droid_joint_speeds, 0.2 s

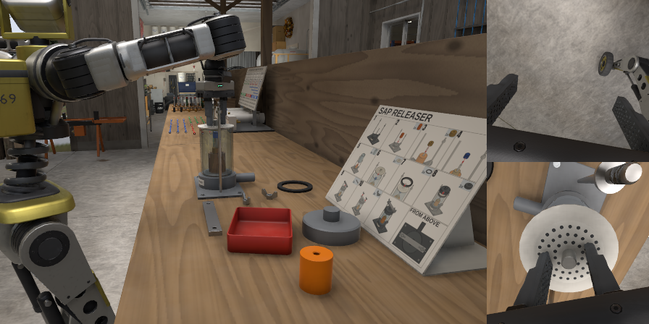R joints 107 34 -101 94 -76 88 -28, 466 -141 212, 0 0 -100, -100 7 0, 38. L joints 63 132 -61 111 109 -92 -16, 160 553 252, 0 0 -100, 0 -100 0, 110. Torso joints 450. Base. Camera -244 -986 342, 68 70 -23, 71 -70 -1

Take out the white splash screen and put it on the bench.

[0.00, 0.00, 0.00, 0.00, 0.00, 0.00, 0.00, 1.00, 0.00, 0.00, 0.00, 0.00, 0.00, 0.00, 0.00, 0.00, 0.000, 0.000, 0.000, 0.00]
